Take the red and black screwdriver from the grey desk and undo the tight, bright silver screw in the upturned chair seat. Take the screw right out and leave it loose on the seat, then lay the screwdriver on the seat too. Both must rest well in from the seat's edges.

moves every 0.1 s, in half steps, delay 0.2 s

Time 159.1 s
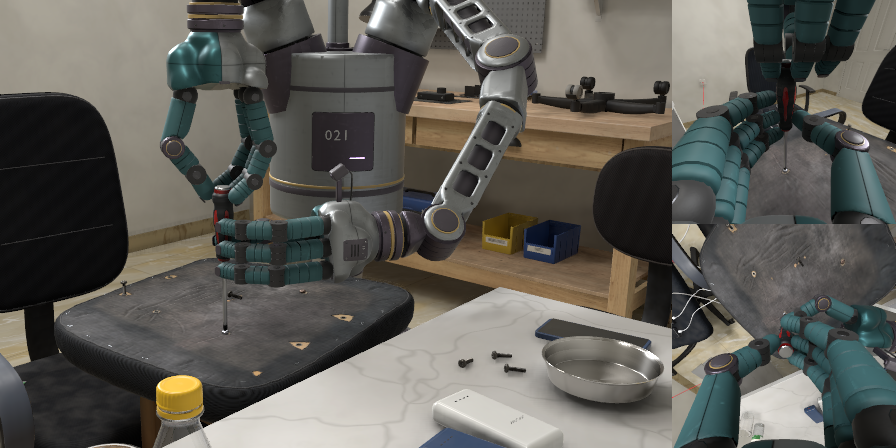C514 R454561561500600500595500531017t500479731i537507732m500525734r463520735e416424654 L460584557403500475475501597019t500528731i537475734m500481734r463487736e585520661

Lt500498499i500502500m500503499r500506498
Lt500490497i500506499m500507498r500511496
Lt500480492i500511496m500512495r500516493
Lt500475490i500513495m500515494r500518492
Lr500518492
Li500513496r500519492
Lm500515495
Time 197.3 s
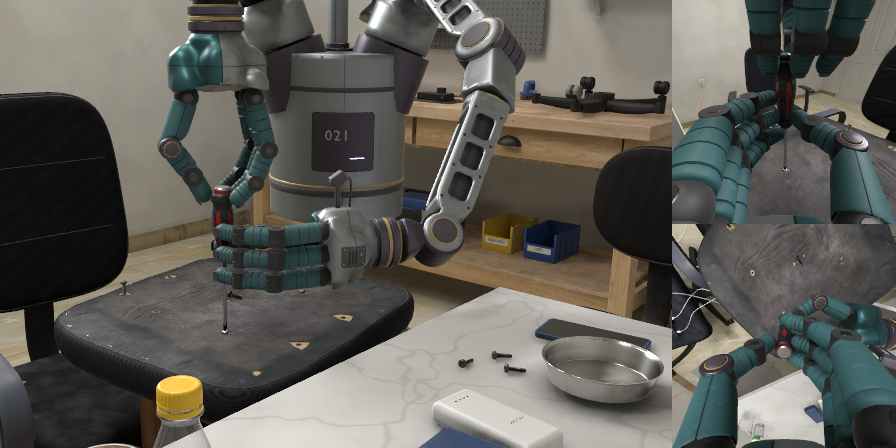C514 R454562560500600500595500530026t500472732i537512734m500526734r463520735e416426654 L459586556403499475475500597017t500526730i537477735m500481735r463490735e575512655

Rt500509497i500497498m500495499r500495498
Rt500512496i500495498m500494498r500494498
Rr500494498
Ri500497499m500494498r500493498 Lt500473488m500512496
R501496501
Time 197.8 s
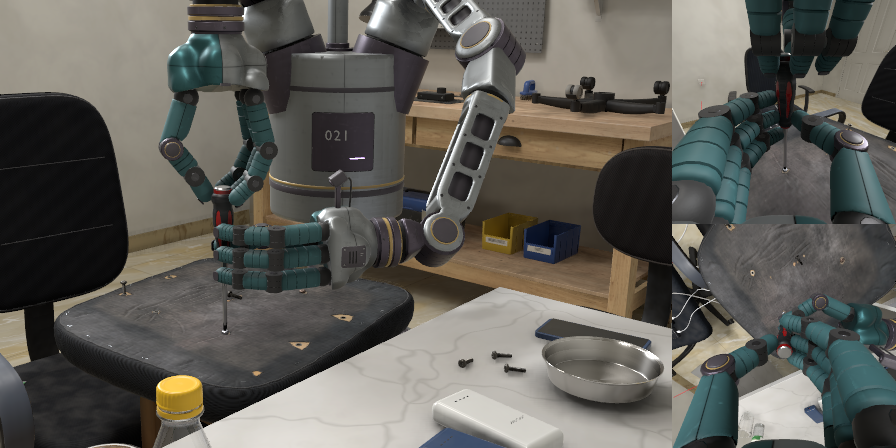C514 R454562560500600500595500530020t500476731i537508732m500524734r463519734e416426654 L459586556403499475475500597017t500526730i537477735m500481735r463490735e575512655

hold
hold
R501496501
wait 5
Rt500515494i500496498m500490497r500489496
Rt500523490i500492496m500486495r500485494 L503506503
L503508503
Ri500495498m500485495r500484494
R501500501 L500510503
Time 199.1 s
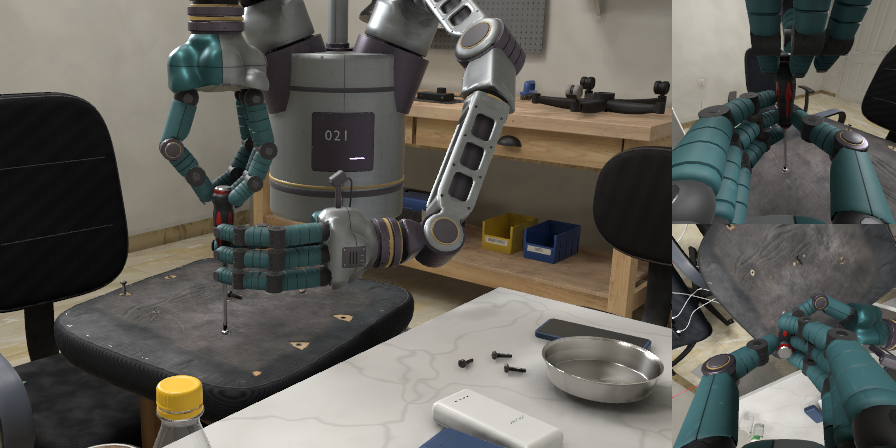C514 R454562560500600500595500531018t500478730i537500729m500524734r463518734e416426654 L459586556403499475475500597017t500526730i537477735m500481735r463490735e575512655

R501502501t500522491 L500512503
R501506501
R501508501 L501512504t500476490i500514494m500517493
hold
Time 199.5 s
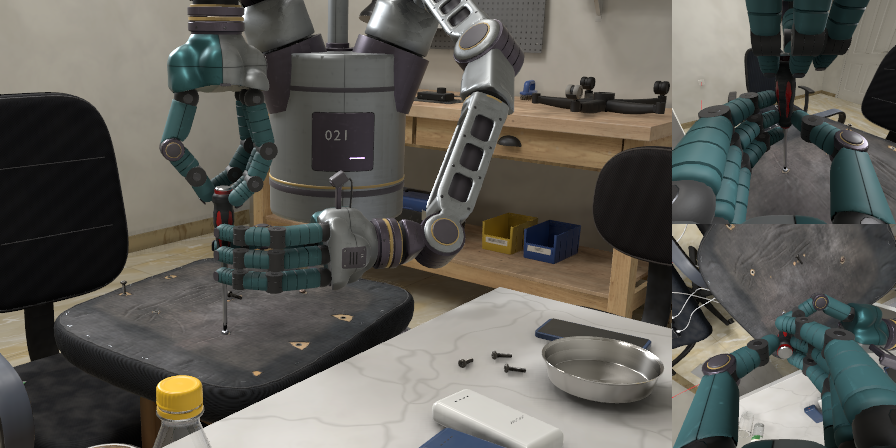C514 R454562560500600500595500531017t500478730i537499728m500524734r463518734e416426654 L459587556403499475475500597017t500526730i537477735m500481735r463490735e574513655

R500508503
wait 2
R499516501500492500500 L501516504500494497500
R499522501500484500500 L500520506500490497500
R498522504501480501500t500522490m500486495r500485494 L500522508500486500500
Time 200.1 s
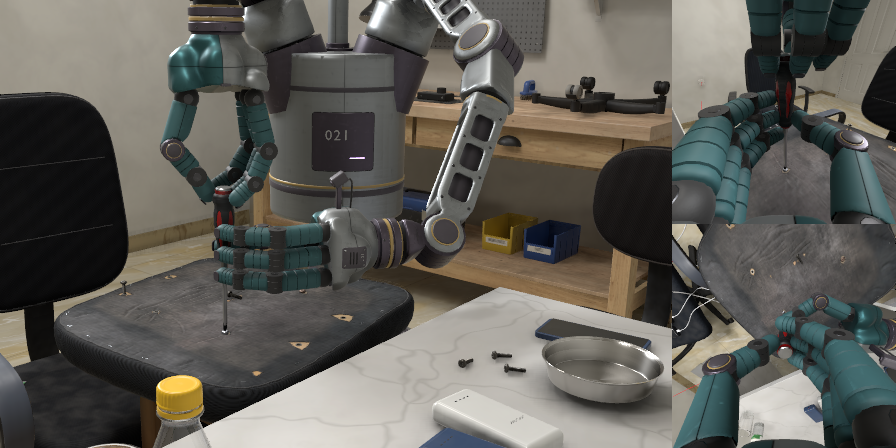C514 R454562560500600499594500533017t500478730i537499728m500524734r463518734e415426654 L460587556403499474474500597017t500526730i537477734m500481735r463490735e575513656

R497522503503480500500 L500522508501488499500
R499522501503488500500 L501520507500492497500
hold
L500520506
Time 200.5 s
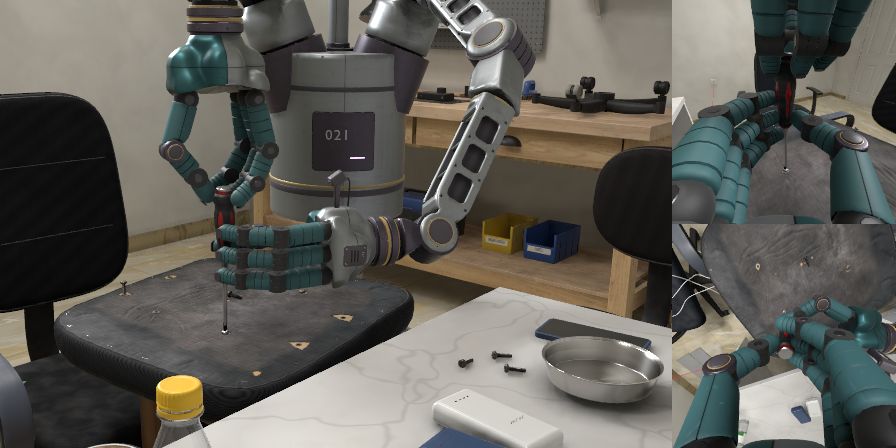C514 R454562559501600499590500544017t500479729i537499728m500524734r463519734e414428654 L460587556406499466466500594017t500526730i537477734m500481735r463490735e581512657

hold
R498522504501496501500 L500522506
R498528504501488501500 L498526507500494497500
R497532503503480503500 L500530508500488497500
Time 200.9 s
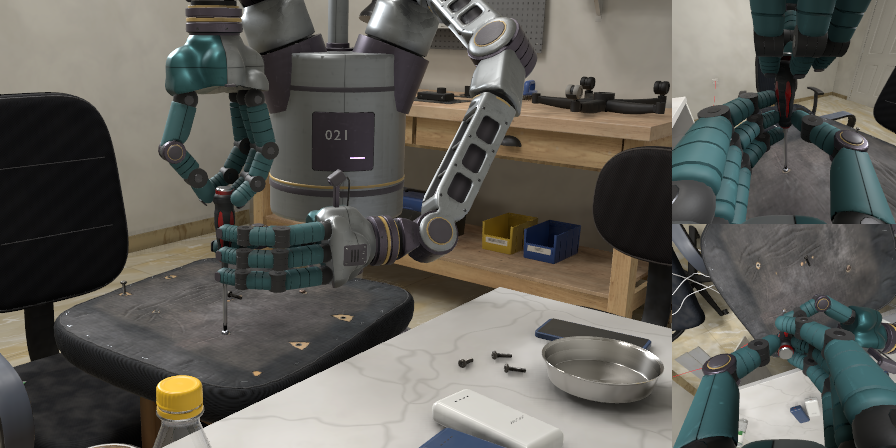C514 R454562559501600499590500545017t500479729i537499728m500525734r463519734e414427654 L460587556406499466466500594017t500526730i537477734m500481735r463490735e581512657

R497532503504476502500 L500530508500484497500
R497532503504476502500 L500530508502486496500
R496532504504482502500 L497530508502492496500
L498530507
